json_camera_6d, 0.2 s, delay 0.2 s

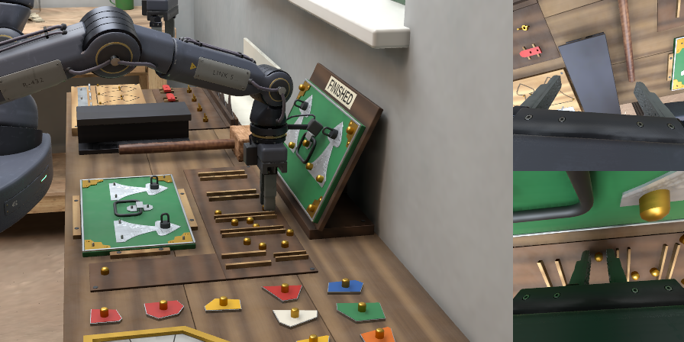R 21 57 1597, -1 95 32, 20 32 -93, 23. L -210 -277 1917, -1 95 32, -13 32 -94, 110. Base. Camera 590, 1 -95 -32
{"right": {"position": [0.021, 0.057, 1.597], "rotation": [0.980, -0.055, 0.193, 0.200, 0.316, -0.927], "gripper": 0.023}, "left": {"position": [-0.210, -0.277, 1.917], "rotation": [0.992, 0.050, -0.116, -0.126, 0.320, -0.939], "gripper": 0.110}, "base": [0.000, 0.000, 0.000]}

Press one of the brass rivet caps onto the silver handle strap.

{"right": {"position": [0.021, 0.060, 1.598], "rotation": [0.980, -0.059, 0.191, 0.200, 0.317, -0.927], "gripper": 0.023}, "left": {"position": [-0.210, -0.277, 1.917], "rotation": [0.992, 0.049, -0.116, -0.126, 0.320, -0.939], "gripper": 0.110}, "base": [0.000, 0.000, 0.000]}
